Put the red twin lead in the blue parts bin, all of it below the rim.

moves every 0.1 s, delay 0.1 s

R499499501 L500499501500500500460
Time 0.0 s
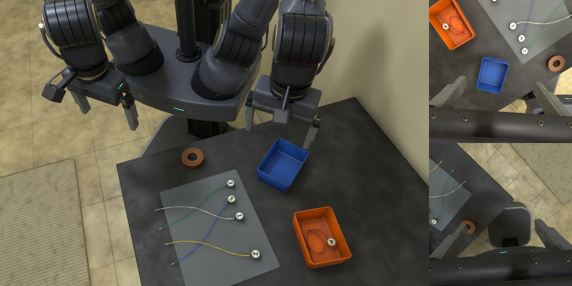C554 R446636367500600500408500540110e424569442 L533635352500600500408500540110e545564429

L504502497500503500460
L511507489500508500460
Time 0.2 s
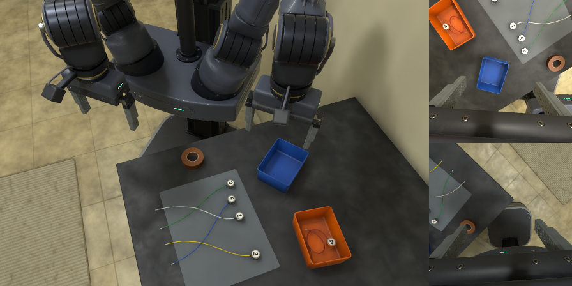C554 R446636367500600500408500540110e424569442 L533635352500600500409500541110e545564429

R500500501 L517513482500513500500
L522516477500517500500
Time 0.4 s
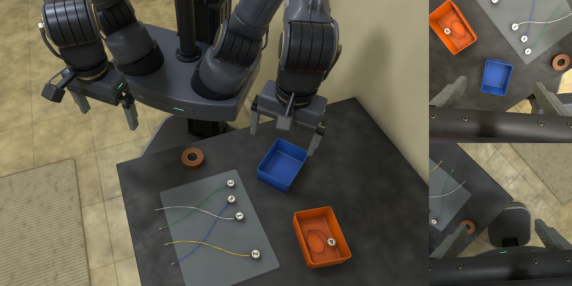C554 R446636367500600500408500540110e424569441 L537638348500600500413499550095e545565424

L525519475499519500460
L525520474499519500460
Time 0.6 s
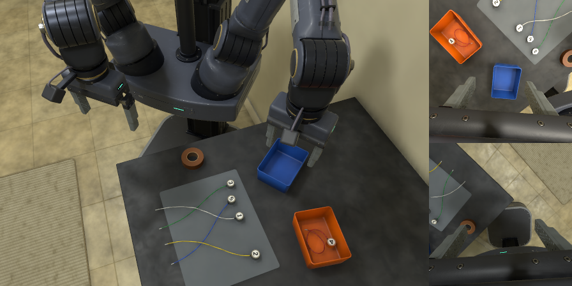C554 R446636366500600500408500540110e424569441 L542642342499600500421499561066e544566418

L524520475499518500472
L523520475499518499500
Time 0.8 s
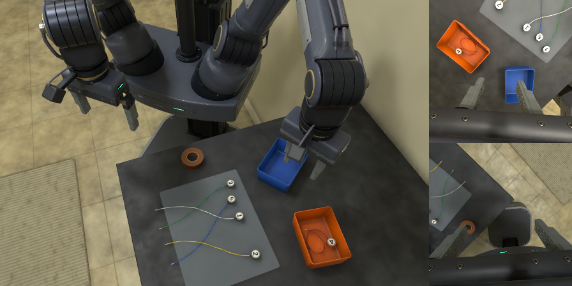C554 R446636367500600500408500540110e424569442 L547647336499600500430499571038e544568412

L523521476499519499500
L523522476500519500500
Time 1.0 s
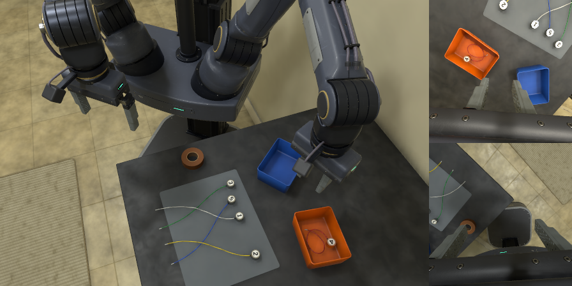C554 R446636367500600500408500540110e424569442 L551650332500600500437500578038e545569409

L522524477500519500500
L521525478499519500500
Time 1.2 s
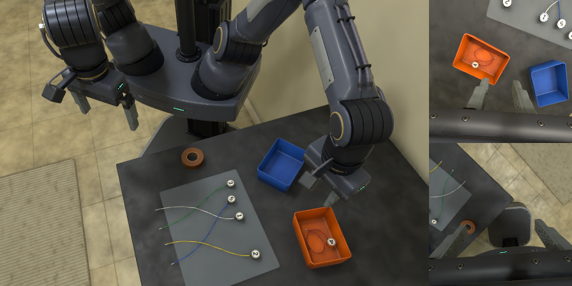C554 R446636367500600500408500540110e424569442 L557657325499600501452499588038e546575399

L520526479499519500500
L519528480499518499500
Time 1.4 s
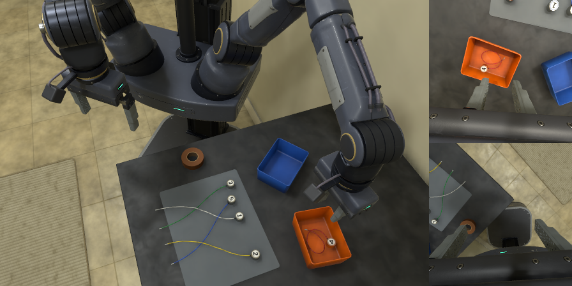C554 R446636366500600500408500540110e424569442 L560661322499600500462499592038e547577396

L515527484499516499500
L511523489499513500500
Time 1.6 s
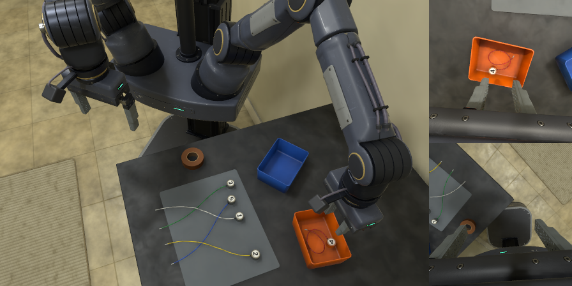C554 R446636366500600500408500540110e424569442 L565669317500600500477500597038e549583389

L506514494499508500500
hold
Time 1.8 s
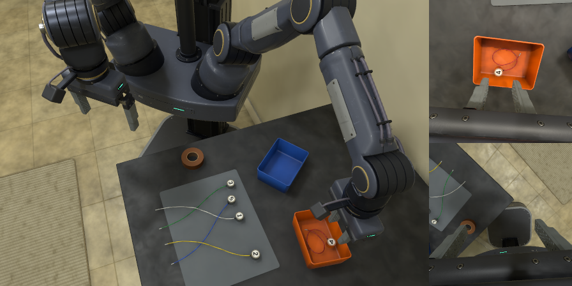C554 R446636367500600500408500540110e424569442 L566673315500600500483500599038e551586387

hold
L499498501500500500500
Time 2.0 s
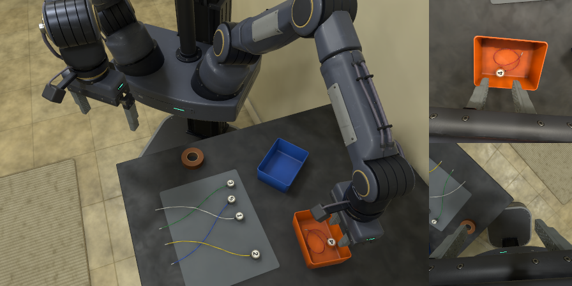C554 R446636367500600500408500540110e424568442 L566673315500600500484500599038e551586387

hold
L500502501
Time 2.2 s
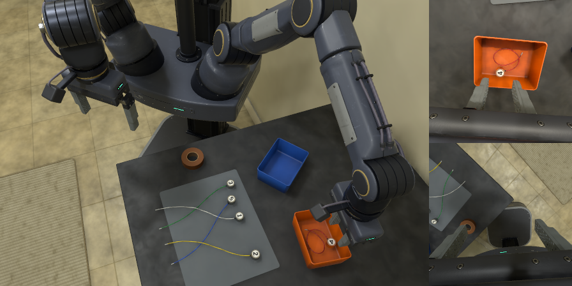C554 R446636367500600500408500540110e424569442 L566673315500600500484500599038e551586387

L500511502
L500521502
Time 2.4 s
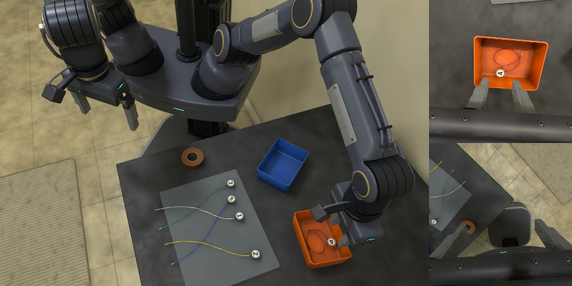C554 R446636367500600500408500540110e424569442 L566675315500600500484500599038e551587386

L500527502
L499527502
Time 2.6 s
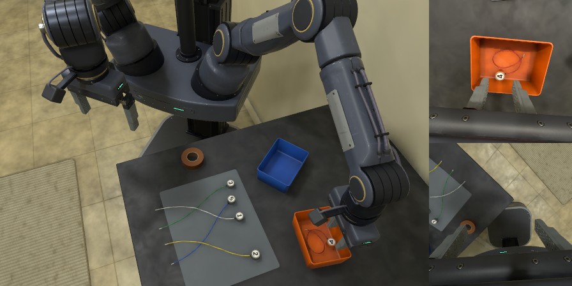C554 R446636367500600500408500540110e424569442 L567680315500600500484500599038e551588384

L499521501
L500514501
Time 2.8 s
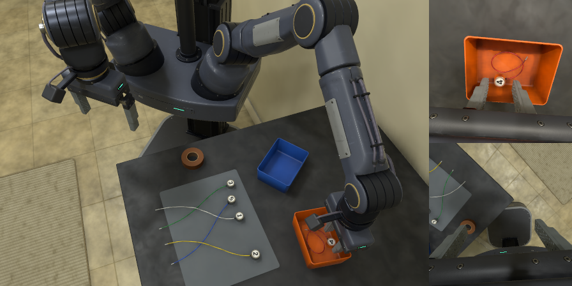C554 R446636366500600500408500540110e424569442 L566686315500600500484500599038e552590383

hold
hold
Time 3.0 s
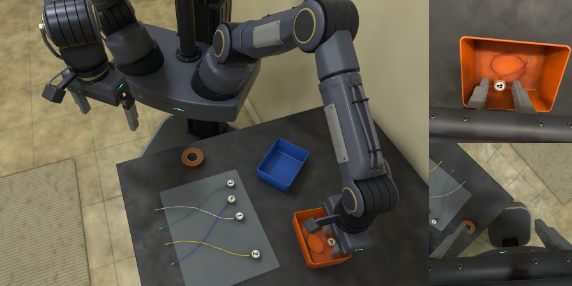C554 R446636367500600500408500540110e424569442 L567688315500600500484500599038e552591382

L499498501500500500462
hold
hold
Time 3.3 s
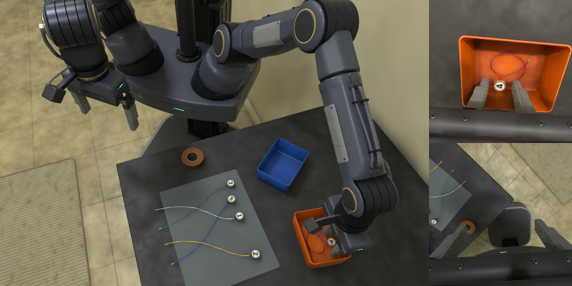C554 R446636367500600500408500540110e424569442 L567687315500600500484500599038e552591382

hold
hold
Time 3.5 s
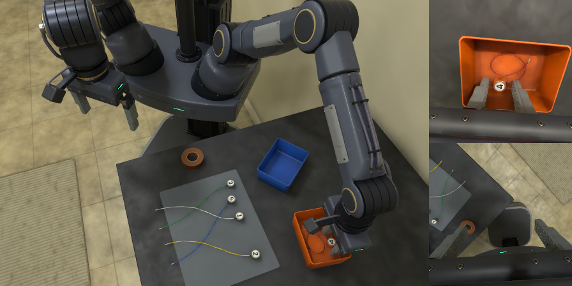C554 R446636367500600500408500540110e424569442 L566687315500600500484500599024e552591382

hold
hold
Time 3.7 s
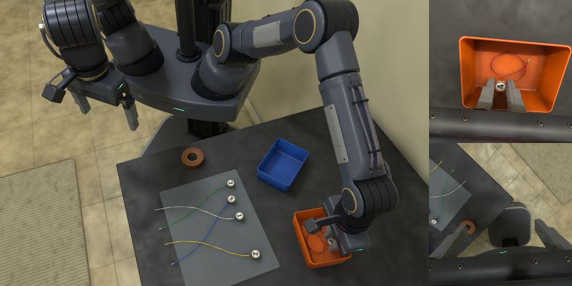C554 R446636367500600500408500540110e424569442 L566687315500600500484500599019e552591382

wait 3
L499498502
hold
hold
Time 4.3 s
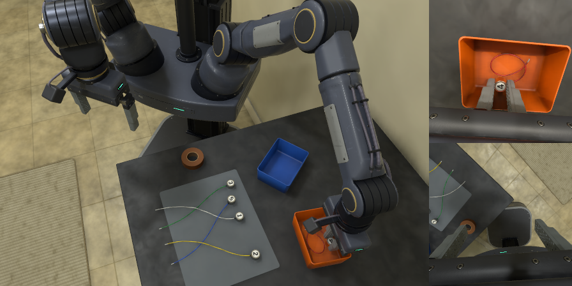C554 R446636367500600500408500540110e424569442 L566687315500600500484500599019e552591383

hold
L500485501
L500470501
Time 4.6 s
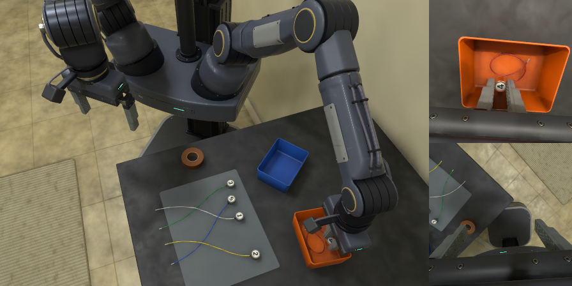C554 R446636367500600500408500540110e424569442 L566687315500600501484499599019e552590383

L499454501
L499447502
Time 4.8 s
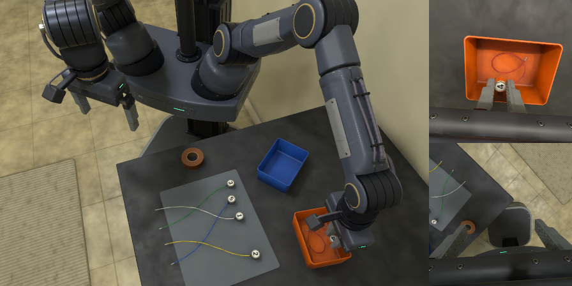C554 R446636366500600500408500540110e424569442 L567681315500600500484500599019e551589384

L499444502500498500500
L498447504500494500500
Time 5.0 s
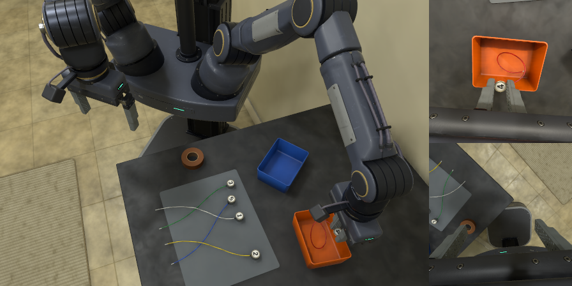C554 R446636367500600500408500540110e424569442 L566668315500600500483500599019e550584389

L496456510500488500500
L494464517500483500500
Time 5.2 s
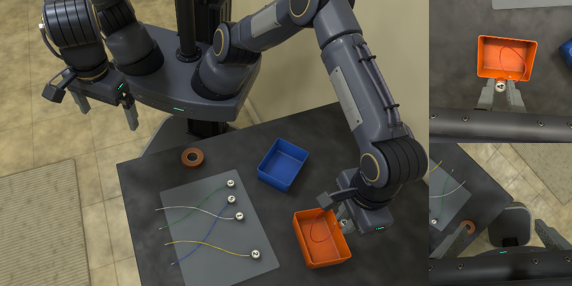C554 R446636367500600500408500540110e424569442 L566657316500600500478500598019e549580392

L491475526500481500500
L488485533500480500500
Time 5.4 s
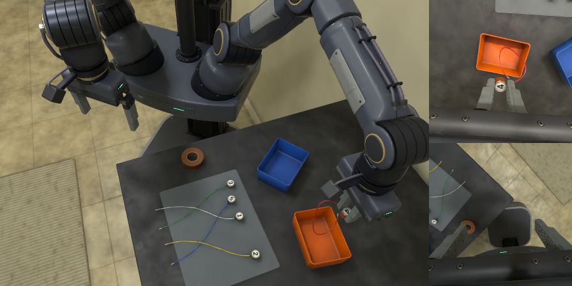C554 R446636367500600500408500540110e424569442 L565651320500600500465500594019e548576398

L487493536501480500500
L486498537501480500500
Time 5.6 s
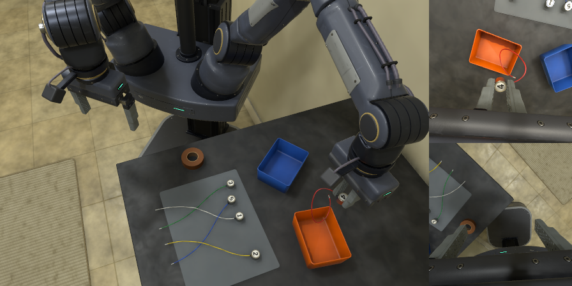C554 R446636367500600500408500540110e424569442 L562648327500600499452501587019e547572405

L486500538500480500500
L486500538500480500500
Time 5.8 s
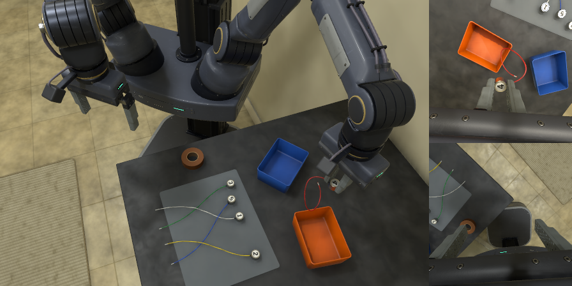C554 R446636367500600500408500540110e424569441 L560649335500600500439500579019e546569412

L487500538500481500500
L486500537501481500500
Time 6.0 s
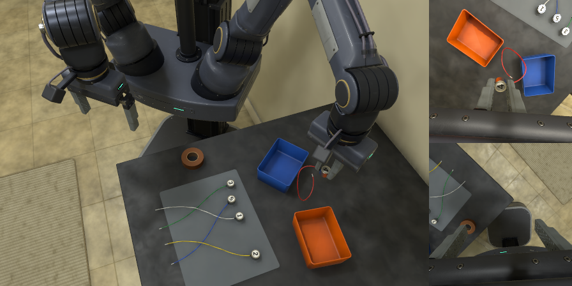C554 R446636367500600500408500540110e424569441 L557649343500600500428500570019e545566419

L486500537501480500500
L486500537500480500500
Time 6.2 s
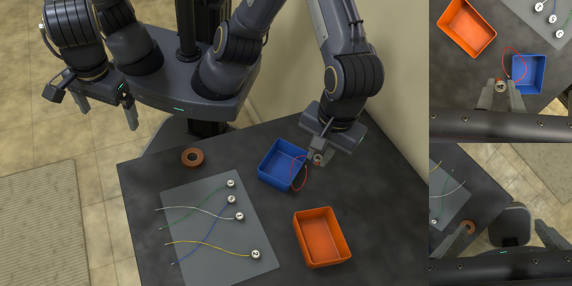C554 R446636367500600500408500540110e424569441 L554649350500600500419500559019e545565426

L487500537500481500500
L487500536500482500500
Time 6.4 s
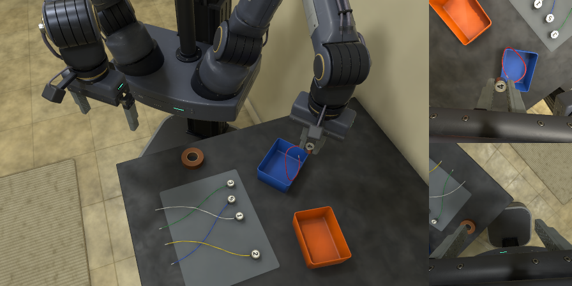C554 R446636367500600500408500540110e424569441 L552649358500600499411501546019e545564434

L489500530500485500500
L492500522500488501500
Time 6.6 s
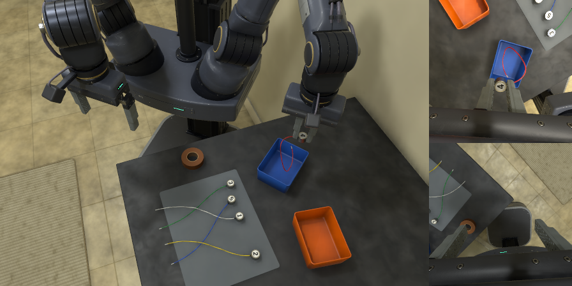C554 R446636367500600500408500540110e424569441 L549650365501600499406501535019e545564440

L495500512501493501500
hold
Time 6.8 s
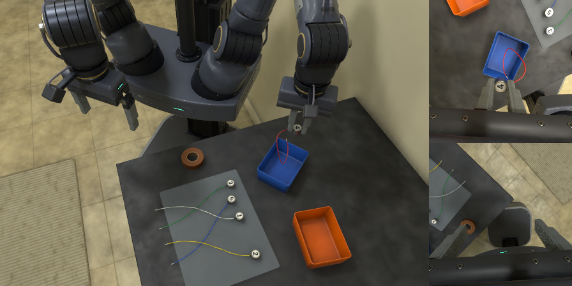C554 R446636367500600500408500540110e424569441 L548650368500600499404500529019e544564442

hold
hold
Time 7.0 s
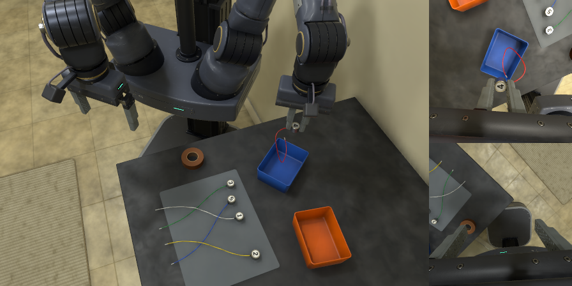C554 R446636366500600500408500540110e424569441 L548650369500600500404500527019e544564442

hold
hold
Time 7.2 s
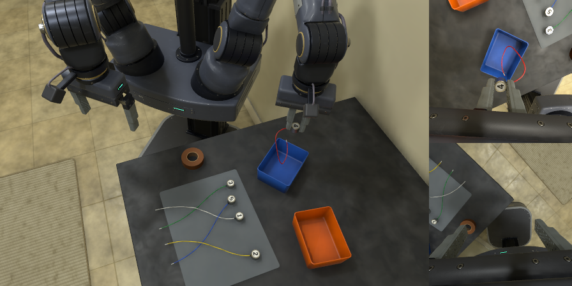C554 R446636367500600500408500540110e424569441 L548650369500600500404500527019e544564442

L500510501
L499522500
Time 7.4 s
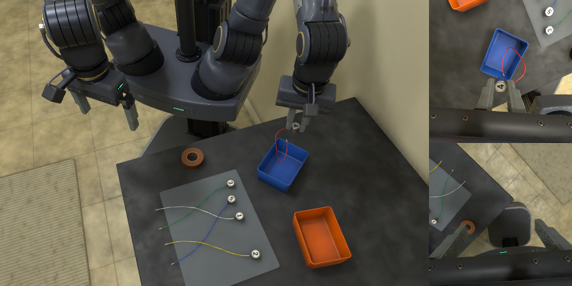C554 R446636367500600500408500540110e424569441 L548650369500600500404500527019e544564442

L499532500
L499537500
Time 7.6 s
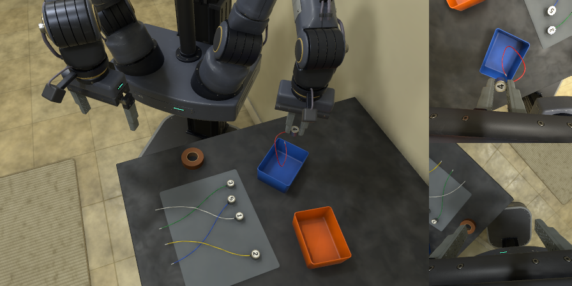C554 R446636367500600500408500540110e424569441 L548656369500600501404500527019e545564438

L500540501
L500540501
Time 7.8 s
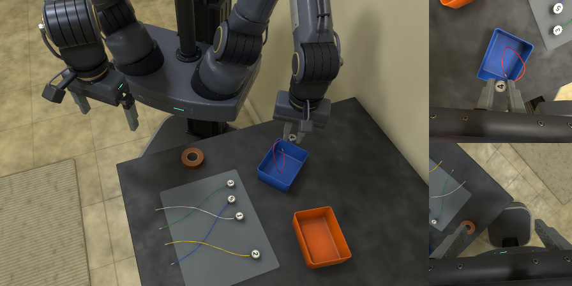C554 R446636367500600500408500540110e424569441 L548665369500600501404500527019e545564433

L499536501
L499533502
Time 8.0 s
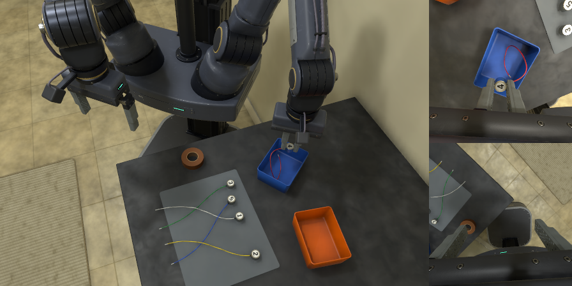C554 R446636367500600500408500540110e424569441 L548673369500600501404499527019e545565427

L500528502
L500523501
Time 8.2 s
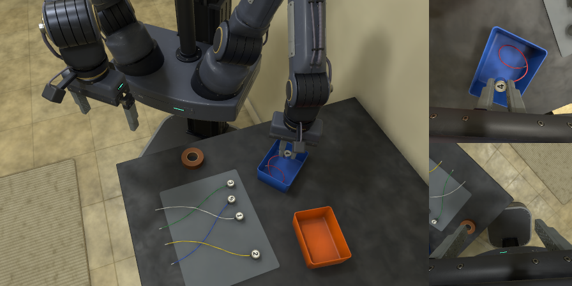C554 R446636367500600500408500540110e424569441 L548680369500600501404500527019e545566422

L500516501
L499511501
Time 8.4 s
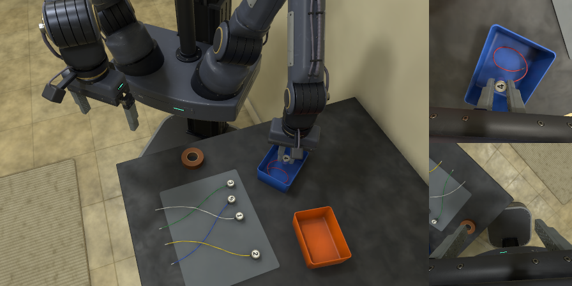C554 R446636367500600500408500540110e424569441 L548685369500600500404500527019e546567419

L499505501
hold
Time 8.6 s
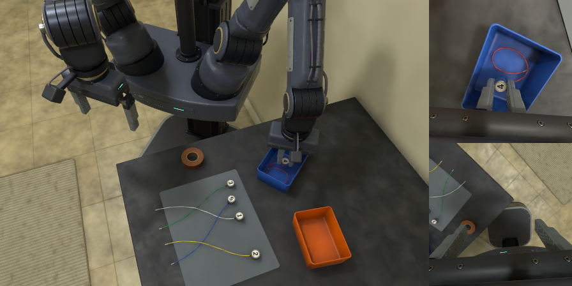C554 R446636367500600500408500540110e424569441 L548687369500600500404500527019e546567417

hold
L500499501500500500512
hold
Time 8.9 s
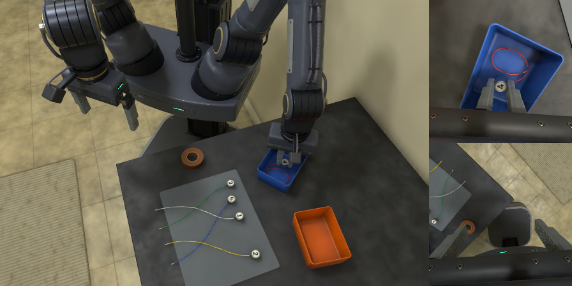C554 R446636367500600500408500540110e424569441 L548687369500600500404500527019e546567417

hold
hold
hold
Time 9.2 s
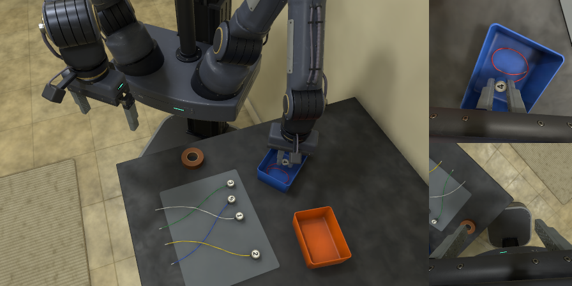C554 R446636367500600500408500540110e424569441 L548687369500600500404500527028e546567417

hold
L499498501
L499490501
